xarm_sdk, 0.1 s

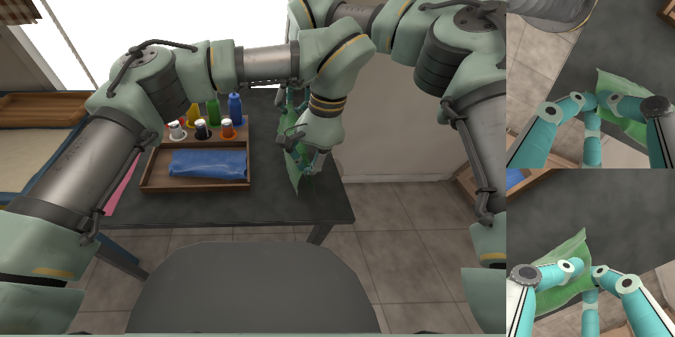R 641 -111 147, 9 1 -100, 56 -83 4, 8, tips 0 -17 145, -3 -1 143, -15 8 145. L 408 -129 145, -8 0 -100, 46 89 -4, 4, tips 0 16 145, 3 1 145, -11 -4 146. Base. Head 0 50. Camera 104 -1 511, 64 0 -77, 0 -100 0
right.set_servo_cartesian([640.9, -110.7, 146.6, 177.8, -4.5, 34.3])
right.set_gripper_position(50)
right.move_thumb(0.0, -16.7, 145.4)
right.move_index(-3.1, -1.2, 143.5)
right.move_middle(-14.7, 7.9, 144.6)
left.set_servo_cartesian([408.0, -129.3, 144.7, -177.6, -4.2, 152.5])
left.set_gripper_position(27)
left.move_thumb(0.0, 16.0, 144.6)
left.move_index(3.0, 1.4, 145.3)
left.move_middle(-10.8, -3.6, 145.6)
base.move(0.0, 0.0, 0.0)
head.move(-0.1, 50.0)

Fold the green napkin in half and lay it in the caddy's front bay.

right.set_servo_cartesian([641.1, -110.6, 166.1, 177.9, -4.5, 34.3])
right.set_gripper_position(0)
right.move_thumb(0.0, -9.7, 142.3)
right.move_index(-8.3, -4.8, 139.8)
right.move_middle(-7.5, 4.1, 141.3)
left.set_servo_cartesian([408.4, -129.4, 164.4, -177.6, -4.2, 152.5])
left.set_gripper_position(0)
left.move_thumb(0.0, 12.8, 143.1)
left.move_index(-7.8, 4.4, 139.4)
left.move_middle(0.1, -0.4, 140.4)
base.move(-0.1, 0.0, 0.0)
